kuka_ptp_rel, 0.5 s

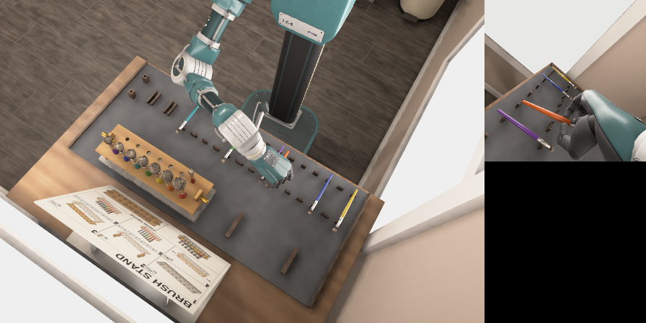R joints 46 11 -48 98 65 -80 -28, 465 146 86, 2 11 -99, 0 99 11, 0, tips 18 34 106, 19 55 108, 7 44 68, -10 41 61, -22 40 55. Torso joints 655. Base. Camera 857 191 1083, -36 -14 -92, -48 88 6

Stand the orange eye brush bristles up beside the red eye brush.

PTP_REL {A1 -2.97, A2 11.42, A3 5.74, A4 12.80, A5 -1.74, A6 5.32, A7 -12.51}
GRIP(0.0)
